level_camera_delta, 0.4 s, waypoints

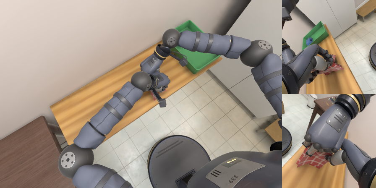R 41 645 320, -1 100 -1, -80 -1 -60, 0, tips 16 40 123, 23 55 125, 7 53 124, -10 43 56, -22 41 51. L 86 645 259, -2 100 0, -80 -2 -60, 0, tips 16 -43 123, 23 -50 124, 5 -54 125, -10 -43 55, -22 -42 50. Base. Camera 751, -1 94 34, 100 1 0

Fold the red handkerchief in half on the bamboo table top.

R490473482497504505500t502525489i498487495m499489494r500500500l500500500 L489473481495503505500t503477489i497511495m500513493r500501501l500500500 B500500500
